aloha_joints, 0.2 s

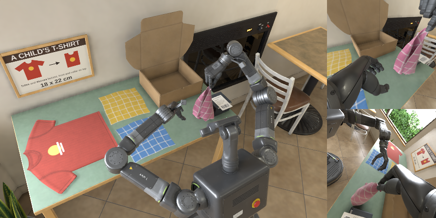R joints 133 40 -65 68 123 -107 -36, 528 -217 271, -1 -1 -100, 10 99 -1, 0, tips 15 42 126, 16 54 126, 6 45 63, -10 43 56, -22 41 51. L joints 124 35 -84 109 86 -51 78, 532 -49 136, -15 -61 -78, -96 29 -3, 45, tips 15 -16 124, 21 -74 125, 4 -77 125, -12 -75 122, -27 -77 109. Torso joints 91. Base. Camera -236 574 1157, 59 -38 -71, -51 -86 4
[2.171, 0.609, -1.468, 1.898, 1.493, -0.882, 1.365, 0.47, 0.015, -0.016, 0.124, 0.021, -0.074, 0.125, 0.004, -0.077, 0.125, -0.012, -0.075, 0.122, -0.027, -0.077, 0.109, 2.322, 0.705, -1.141, 1.180, 2.149, -1.865, -0.626, 0.00, 0.015, 0.042, 0.126, 0.016, 0.054, 0.126, 0.006, 0.045, 0.063, -0.010, 0.043, 0.056, -0.022, 0.041, 0.051, 0.091, 0.000, 0.000, 0.000]

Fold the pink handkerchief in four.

[2.163, 0.573, -1.515, 1.950, 1.303, -0.841, 1.649, 0.39, 0.015, -0.020, 0.124, 0.021, -0.070, 0.125, 0.004, -0.072, 0.125, -0.012, -0.072, 0.122, -0.027, -0.073, 0.109, 2.326, 0.704, -1.140, 1.178, 2.149, -1.868, -0.624, 0.00, 0.018, 0.067, 0.116, 0.021, 0.028, 0.115, 0.006, 0.045, 0.063, -0.010, 0.043, 0.056, -0.021, 0.041, 0.051, 0.090, 0.000, 0.000, 0.000]
